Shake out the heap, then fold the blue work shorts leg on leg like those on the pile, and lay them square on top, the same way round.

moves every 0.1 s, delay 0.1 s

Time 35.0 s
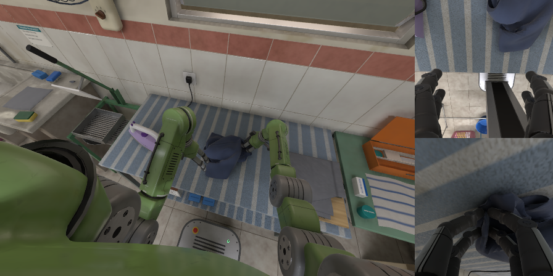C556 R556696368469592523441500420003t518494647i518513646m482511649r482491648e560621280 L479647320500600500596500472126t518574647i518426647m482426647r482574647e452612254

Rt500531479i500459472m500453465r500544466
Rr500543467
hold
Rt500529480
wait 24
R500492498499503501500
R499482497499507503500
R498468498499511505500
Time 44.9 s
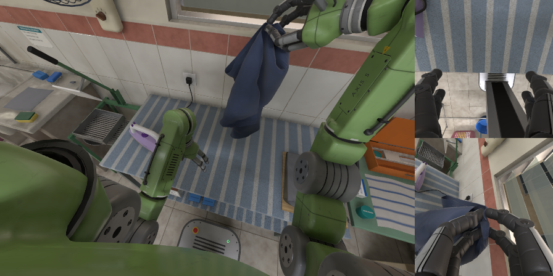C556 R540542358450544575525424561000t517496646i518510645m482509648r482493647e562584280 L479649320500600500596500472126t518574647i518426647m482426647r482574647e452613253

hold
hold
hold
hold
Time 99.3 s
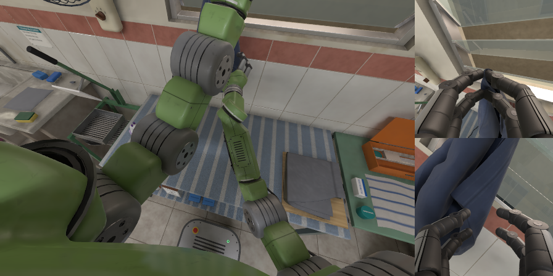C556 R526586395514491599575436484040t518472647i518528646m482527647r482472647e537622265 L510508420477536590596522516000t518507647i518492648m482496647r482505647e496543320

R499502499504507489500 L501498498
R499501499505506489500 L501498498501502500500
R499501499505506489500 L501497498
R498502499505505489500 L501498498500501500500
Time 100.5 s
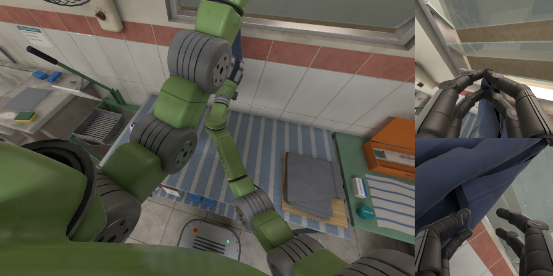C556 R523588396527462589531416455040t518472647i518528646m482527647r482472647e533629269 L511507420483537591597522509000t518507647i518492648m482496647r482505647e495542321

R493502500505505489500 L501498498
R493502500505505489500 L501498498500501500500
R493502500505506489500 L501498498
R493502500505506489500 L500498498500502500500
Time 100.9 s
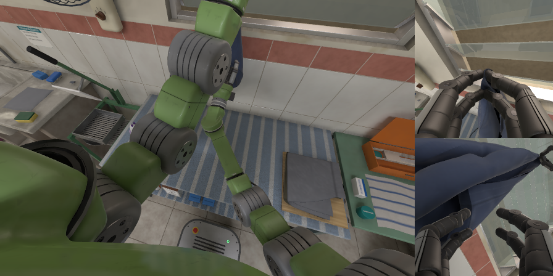C556 R521589397527452584514416448040t518472647i518528646m482527647r482472647e531629272 L512507421484536592597522508000t518507647i518492648m482496647r482505647e495542321

R492502500505505489500 L500498498
R492503501504505489500
R492503501504505489500 L501498497
R492502500505505489500 L501498497501501500500
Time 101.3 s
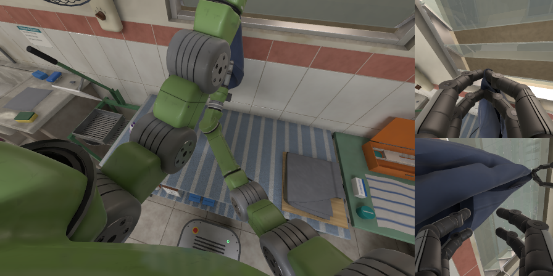C556 R517590397525443578497419442040t518472647i518528646m482527647r482472647e530628276 L512506421485537592597522507000t518507647i518492648m482496647r482505647e495542321

R493502500504504491500
R495500500503503494500 L500499498500501500500
R497500499501502497500
hold
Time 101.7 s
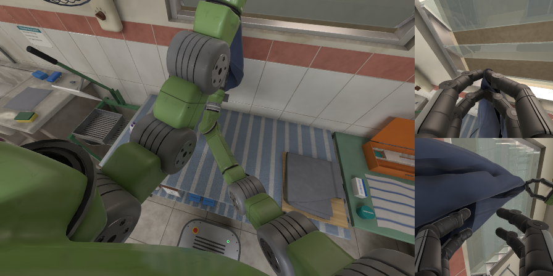C556 R514591398522436574483423438040t518472647i518528646m482527647r482472647e528625279 L512506421486536592597522506000t518507647i518492648m482496647r482505647e494543321

hold
hold
hold
hold
R501498498 L501499497
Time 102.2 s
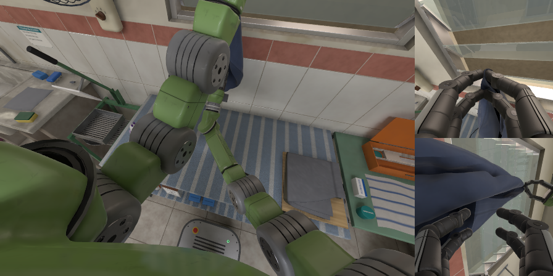C556 R514591398522436573482423438040t518472647i518528646m482527647r482472647e528625280 L512506421487537592597522505000t518507647i518492648m482496647r482505647e494542321

hold
hold
hold
hold
hold
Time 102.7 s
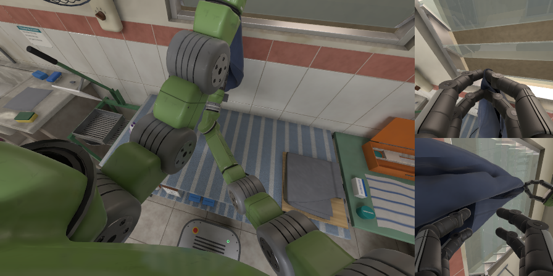C556 R514591398522436574482423439040t518472647i518528646m482527647r482472647e528625280 L512506421487537592597522505000t518507647i518492648m482496647r482505647e494543321

hold
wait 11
R501498501
R502496504
R502494508
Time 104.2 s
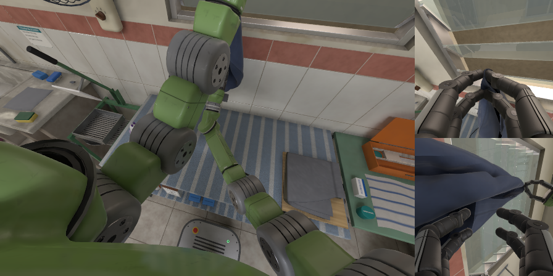C556 R514591398522436574482423439040t518472647i518528646m482527647r482472647e528625280 L512506421487537592597522505000t518507647i518492648m482496647r482505647e494543321

R502494510
R503493511
R503492512
R503490511
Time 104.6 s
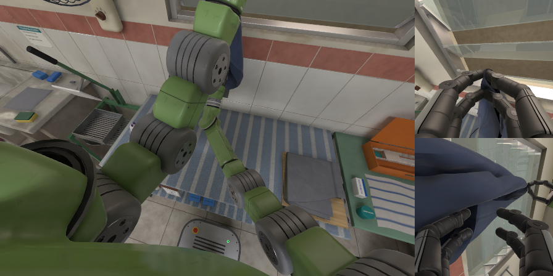C556 R515589403522436573482423438040t518472647i518528646m482527647r482472647e528622284 L512506421487537592597522505000t518507647i518492648m482496647r482505647e494543321

R503489510
R503488509
R503487507
R502489505
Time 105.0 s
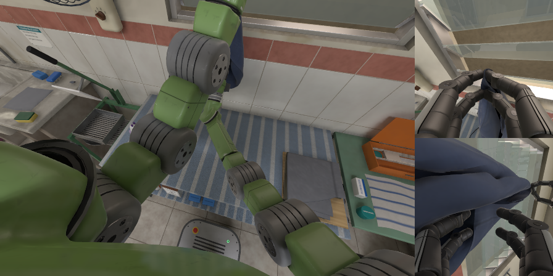C556 R516585408522436573482423438040t518472647i518528646m482527647r482472647e527617289 L512506421487537592597522505000t518507647i518492648m482496647r482505647e494543321

R502491502
hold
R501497498501500499500
hold
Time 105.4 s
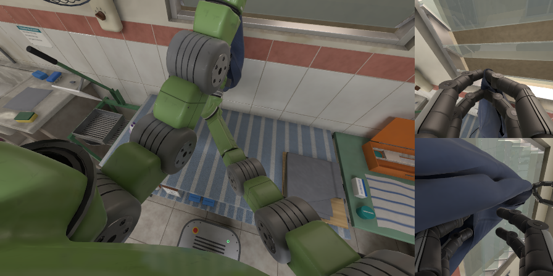C556 R517582410522436574482423439040t518472647i518528646m482527647r482472647e527615290 L512506421487537592597522505000t518507647i518492648m482496647r482505647e494543321

hold
hold
hold
hold
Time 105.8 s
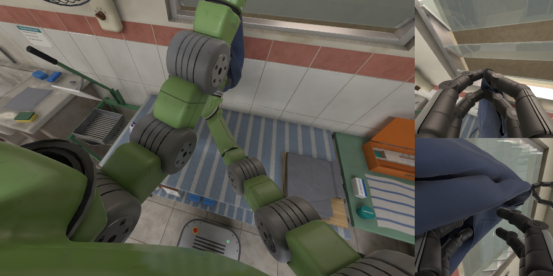C556 R517582410521435573481424438040t518472647i518528646m482527647r482472647e528615291 L512506421487537592597522505000t518507647i518492648m482496647r482505647e494543321

hold
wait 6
R502499499
R503499500
R505498502
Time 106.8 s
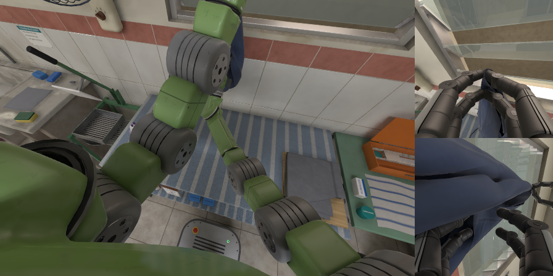C556 R517582410521435573481424438040t518472647i518528646m482527647r482472647e528615291 L512506421487537592597522505000t518507647i518492648m482496647r482505647e494543321

R506498503
R507497504
R506497504
R504495504
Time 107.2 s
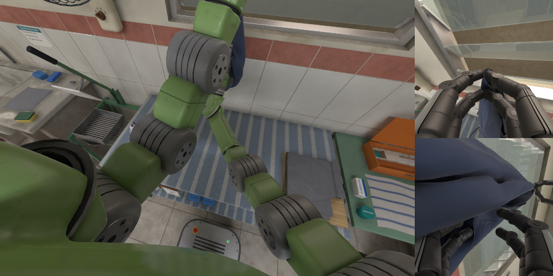C556 R519582412521435573481424438040t518472647i518528646m482527647r482472647e528613292 L512506421487537592597522505000t518507647i518492648m482496647r482505647e494543321

R503493503
R502491502
R501491501
R501491500
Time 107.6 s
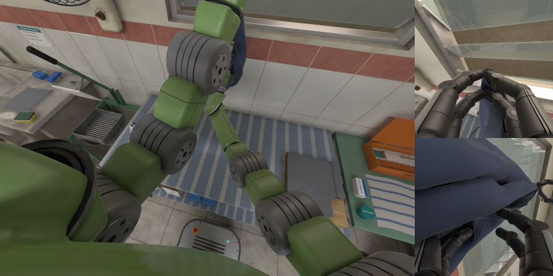C556 R520580414521435573481424438040t518472647i518528646m482527647r482472647e529611294 L512506420487537592597522505000t518507647i518492648m482496647r482505647e494543320

R501494499
hold
hold
R501498497
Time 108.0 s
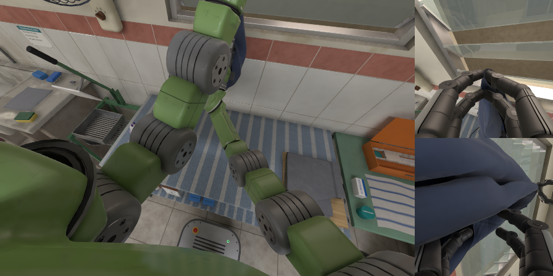C556 R520578415521435573481424438040t518472647i518528646m482527647r482472647e529610295 L512506420487537592597522505000t518507647i518492648m482496647r482505647e494543321

hold
hold
hold
hold
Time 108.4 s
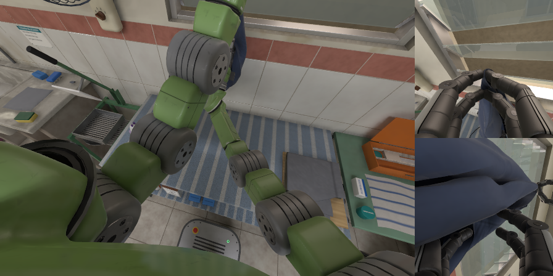C556 R520578415521435573481424438040t518472647i518528646m482527647r482472647e529610295 L512506421487537592597522505000t518507647i518492648m482496647r482505647e494543321

hold
R500498497
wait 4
R501501497
R500505497
R500509496
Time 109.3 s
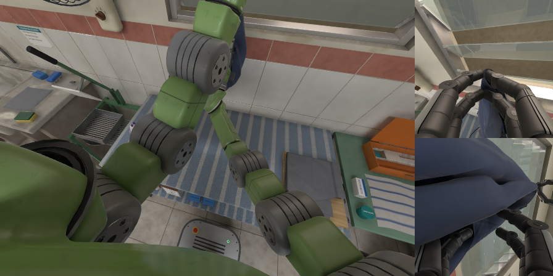C556 R520578415521435573481424438040t518472647i518528646m482527647r482472647e529611295 L512506421487537592597522505000t518507647i518492648m482496647r482505647e494543321

R500511496
R500513496
R499512495
R499513495
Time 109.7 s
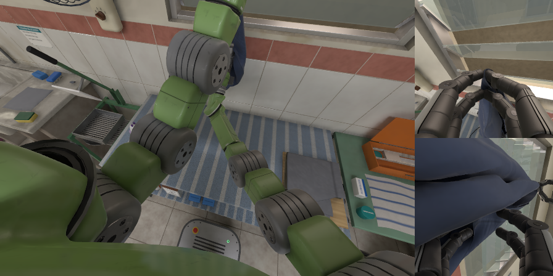C556 R520583414521435573481424438040t518472647i518528646m482527647r482472647e528611295 L512506421487537592597522505000t518507647i518492648m482496647r482505647e494543321

R499512496
R500510496
R500508496
hold
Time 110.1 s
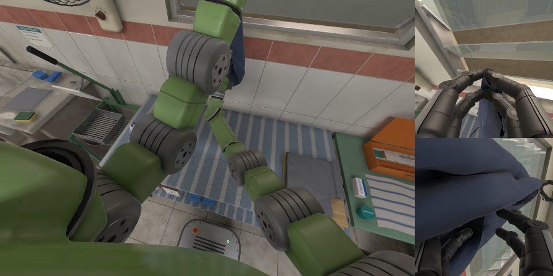C556 R519589413521435573481424438040t518472647i518528646m482527647r482472647e528610295 L512506421487537592597522505000t518507647i518492648m482496647r482505647e494543320

hold
hold
hold
hold
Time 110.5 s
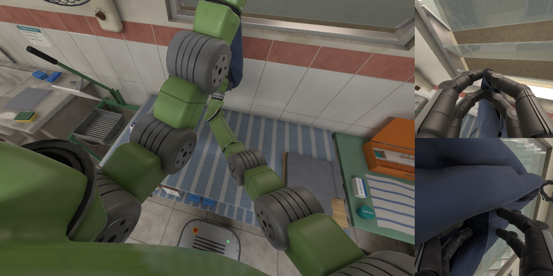C556 R519589413521435573481424438040t518472647i518528646m482527647r482472647e528610296 L512506420487537592597522505000t518507647i518492648m482496647r482505647e494543321

hold
hold
hold
hold
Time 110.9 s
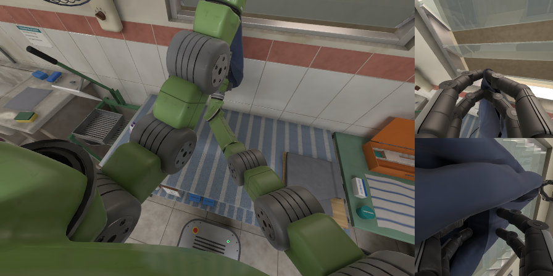C556 R519589413521435573481424438040t518472647i518528646m482527647r482472647e528610296 L512506421487537592597522505000t518507647i518492648m482496647r482505647e494543321

R500498496
R499497494
R498495493
R498492493
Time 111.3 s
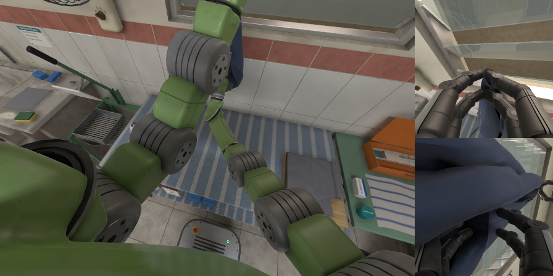C556 R519589413521435573481424438040t518472647i518528646m482527647r482472647e528611295 L512506420487537592597522505000t518507647i518492648m482496647r482505647e494543320

R498490494
R499488495
R500488496
R500489497
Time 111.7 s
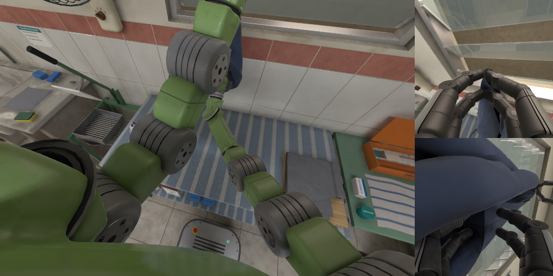C556 R518585411522435573481424438040t518472647i518528646m482527647r482472647e528613293 L512506421487537592597522505000t518507647i518492648m482496647r482505647e494543321

R500491498
R501492498
hold
hold
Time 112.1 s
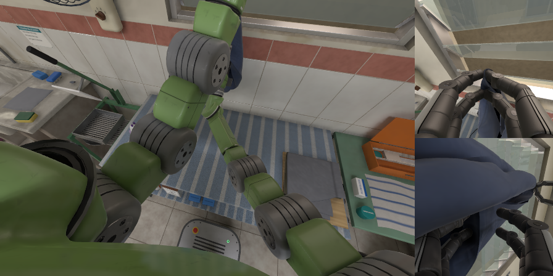C556 R518582411522435573481424438040t518472647i518528646m482527647r482472647e528614292 L512506421487537592597522505000t518507647i518492648m482496647r482505647e494543321

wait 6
Rt500503500i500498500m500498500r500502500
Rt500505500i500496500m500495500r500505500
Rt500505500
Rt500505500i500496500m500495500r500505500
Rt500505500i500496500m500495500r500505500
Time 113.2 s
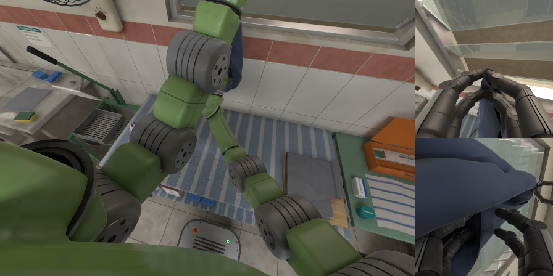C556 R518582411521435573481424438033t518476647i518525646m482524647r482476647e528614292 L512506421487537592597522505000t518507647i518492648m482496647r482505647e494543321

Rt500505500i500496500m500495500r500505500
Rt500505500i500496500m500495500r500505500
Rt500505500i500496500m500495500r500505500
Rt500505500i500496500m500495500r500505500
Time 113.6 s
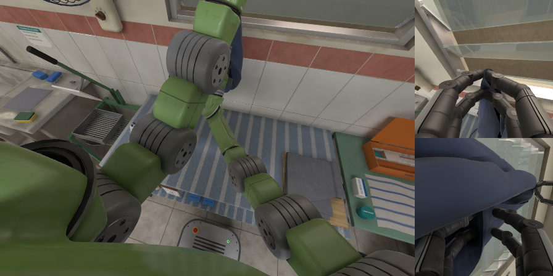C556 R518582411521435573481424438023t518482647i518521646m482518647r482481647e528614292 L512506421487537592597522505000t518507647i518492648m482496647r482505647e494543321

Rt500505500i500496500m500495500r500505500
Rt500505500i500496500m500495500r500505500
Rt500505500i500496500m500495500r500505500
Rt500505500i500496500m500495500r500505500
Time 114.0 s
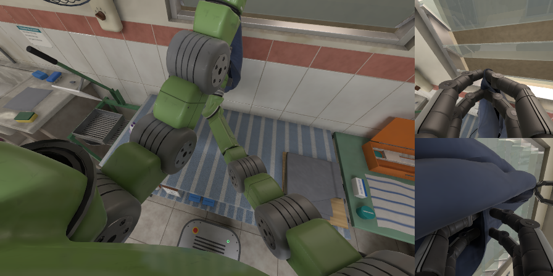C556 R518582411521435573481424438012t518488647i518516646m482513647r482486647e528614292 L512506421487537592597522505000t518507647i518492648m482496647r482505647e494543321

Rt500505500i500496500m500495500r500505500
Rt500506500i500496500m500495500r500505500
Rt500506500i500495500m500494500r500505500
Rt500506499i500495500m500494499r500506499
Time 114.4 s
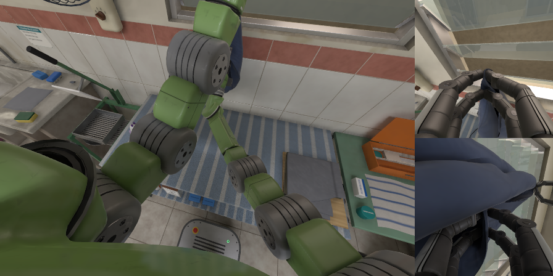C556 R518582411521435573481424438003t518494647i518513647m482508647r482491647e528614292 L512506421487537592597522505000t518507647i518492648m482496647r482505647e494543321

Ri500494499m500492499r500507499
Rt500503499i500495499r500509499
Rt500508496i500489496m500489495r500511495
Rt500520489i500472486m500472483r500528484
Rt500531480i500459473m500458469r500541469
Rt500534477i500455468m500454464r500545465
Rt500533477
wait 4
R504497497497499502500 L500499497500502501500
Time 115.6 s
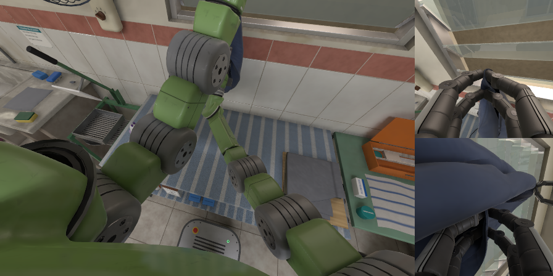C556 R518582411521435573481424438000t518496647i518512647m482508648r482492648e528614292 L512506421487537592597522505000t518507647i518492648m482496647r482505647e494543321

R507496495493498503500 L499499497500504503500
R512493492489498505500 L497500497500506506500
R515491489486497506500 L495501496500507507500
R517489488485496506500 L494505496500508508500
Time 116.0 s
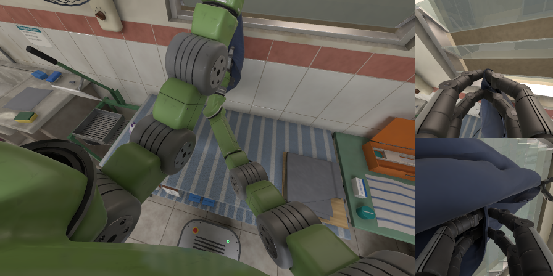C556 R521582410523443579485418445000t518496648i518512647m482508648r482492648e530619286 L512507420490536593597526500000t518507647i518492648m482496647r482505647e493544321

R517490488485496506500 L493506495500508508500
R517489488486496506500 L494508495499508508500
R518489488485496506500 L493509496499508508500
R519488488485496506500 L492510496499509508500
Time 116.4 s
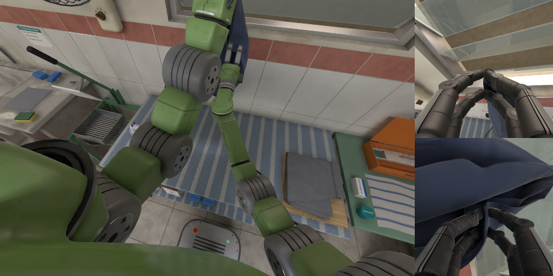C556 R527579407522463590496407462000t518496648i518512647m482507648r482492648e534621278 L509510420496536593592537490000t518507647i518492648m482496647r482505647e490550322

R519487487485496507500 L492510495499509508500
R521487487486495508500 L491511493499510509500
R522486486486494509500m500455465 L490514492500512509500
R523485486487493510500 L488517491500513509500t500467478
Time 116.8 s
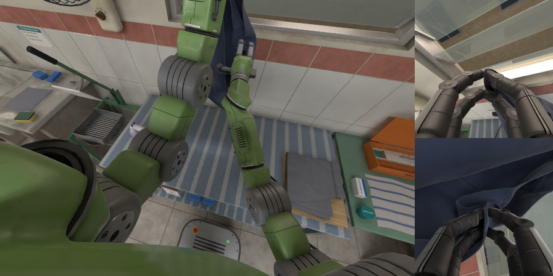C556 R535575402519484597507402482000t518496648i518512647m482507648r482492648e539612270 L506514418504537593585547477000t518507647i518492648m482496647r482505647e486556323

R524484485488493510500 L487520489499513510500
R524484485489493510500 L486522488499513510500
R524484484488492510500 L486524487499513510500
R523485484488492510500 L487525486499513509500e481526501
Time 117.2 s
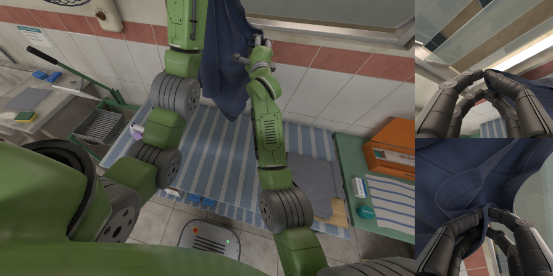C556 R545570397510503599521402500000t518496648i518512647m482507648r482492648e545602265 L501523415516539591572558463000t518507647i518493648m482496647r482505647e479566323

R522485485488492510500 L488525486499514509500
R521487486489492510500 L488524487500514509500
R520487486489492510500 L489522487500513509500
R519489487490490509500e518491513 L490522487500513509500e490509497
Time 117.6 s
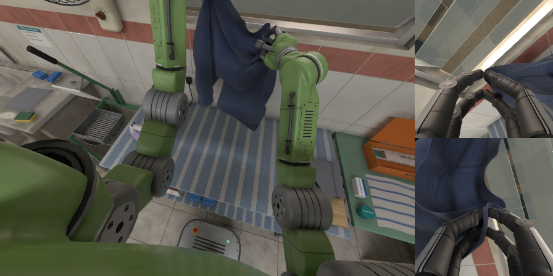C556 R554565391497519598534408519000t518496648i518512647m482507648r482491648e551596266 L496533410527542587555567450000t519507647i518493648m482496647r482505647e471576323

R518490487492489510500 L491521487500513508500e484517496
R517491487493488510500 L491521487501513507500
R516490487493488510500 L492520487501512507500
R515491488493487510500 L492519487501512507500
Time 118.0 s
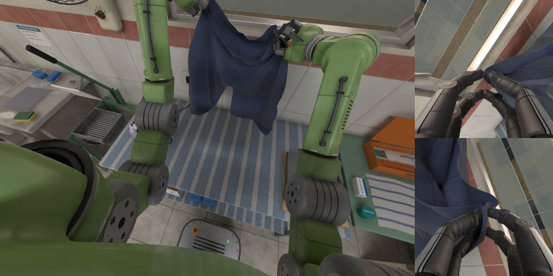C556 R561561386480529594542416535000t518496648i518512647m482507648r482491648e558590269 L493542405537544581537573443000t519507647i518493648m482496647r482505647e464583320

R515492488493487511500 L492520487501513507500
R514493489493488511500 L493520488501513507500
R513493490494489510500 L494519488501512507500
R510495491495490508500 L495515490501510506500
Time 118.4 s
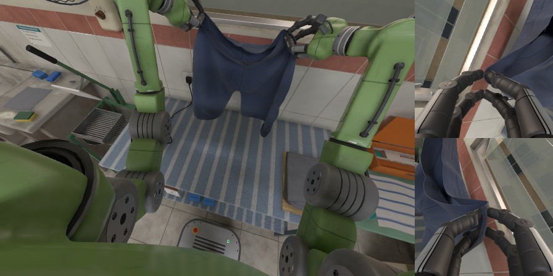C556 R566558382460533585546427551000t518496648i518512647m482507648r482491648e567583272 L490550400547547575519577440000t519507647i518493648m482496647r482505647e458589318

R507496493496492506500 L496510492500508504500
R503498495 L498504494
L499501496500502501500
hold
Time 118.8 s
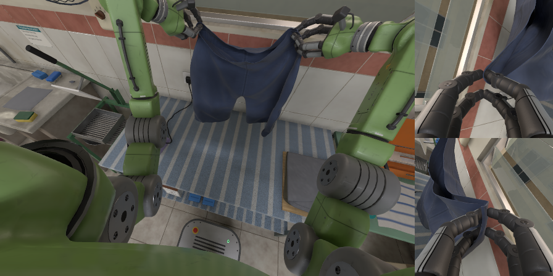C556 R569557380448534578546434559000t518496648i518512647m482507648r482491648e572578273 L489555397552549570508579439000t519507647i518492648m482496647r482505647e455591316

L499499498500500500500
hold
L500499499
R500499499 L500499500
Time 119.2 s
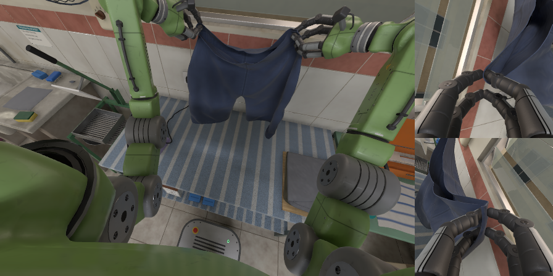C556 R569557379448534578546434559000t518496648i518512647m482507648r482491648e572579273 L489555397552549570508579439000t519507647i518492648m482496647r482505647e455592316

hold
R499500499 L499499499
hold
hold
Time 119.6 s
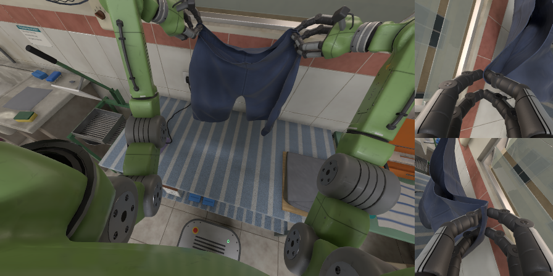C556 R569557380448534578546434559000t518496648i518512647m482507648r482491648e572579273 L489555397552550570507579439000t519507647i518492648m482496647r482505647e455591316

R500498498
hold
hold
hold
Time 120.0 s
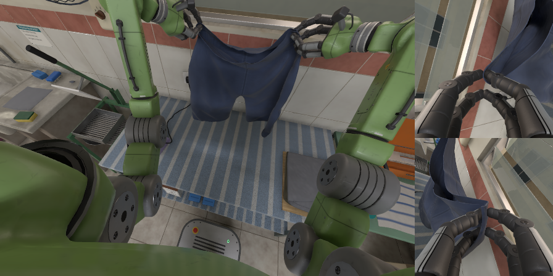C556 R569557380448534578546434559000t518496648i518512647m482507648r482491648e572579274 L488555397552549570508579439000t519507647i518492648m482496647r482505647e455591316

hold
hold
hold
hold
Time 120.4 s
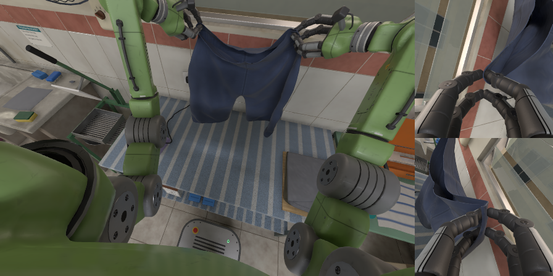C556 R569557380448534578546434559000t518496648i518512647m482507648r482491648e572579274 L488555397552549570508579439000t519507647i518492648m482496647r482505647e455591316

hold
hold
hold
hold
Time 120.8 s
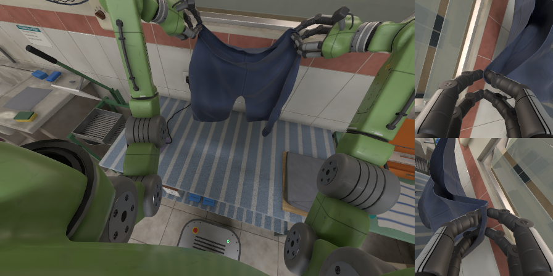C556 R569557380448534578546434559000t518496648i518512647m482507648r482491648e572579274 L488555397552549570508579439000t519507647i518492648m482496647r482505647e455591316

hold
hold
hold
hold
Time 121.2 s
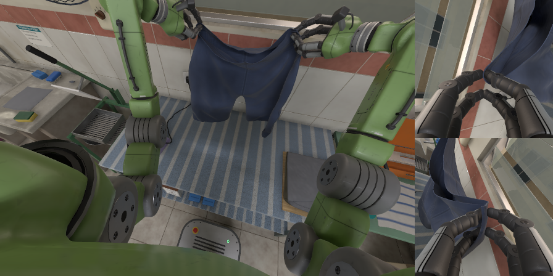C556 R569557380448534578546434559000t518496648i518512647m482507648r482491648e572579274 L488555397552549570508579439000t519507647i518492648m482496647r482505647e455591316

hold
hold
hold
hold
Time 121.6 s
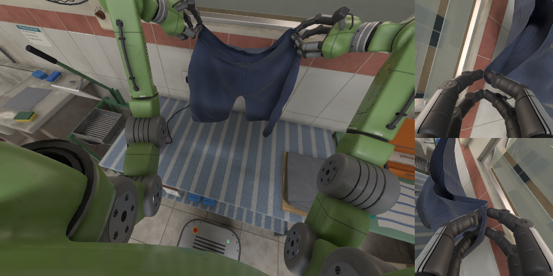C556 R569557380448534578546434559000t518496648i518512647m482507648r482491648e572579274 L488555397552549570508579439000t519507647i518492648m482496647r482505647e455591316

hold
hold
hold
hold
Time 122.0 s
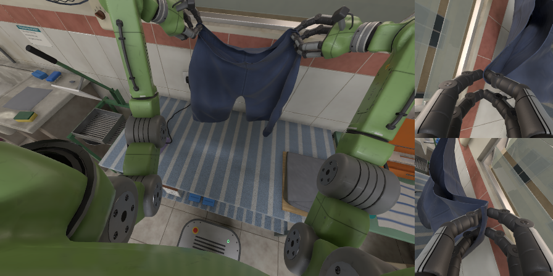C556 R569557380448534578546434559000t518496648i518512647m482507648r482491648e572579274 L488555397552549570508579439000t519507647i518492648m482496647r482505647e455591316

hold
hold
hold
hold
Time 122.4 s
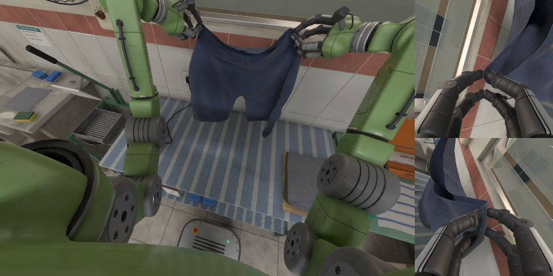C556 R569557380448534578546434559000t518496648i518512647m482507648r482491648e572579274 L488555397552549570508579439000t519507647i518492648m482496647r482505647e455591316

hold
hold
hold
R501499497499499501500 L499499498500501501500
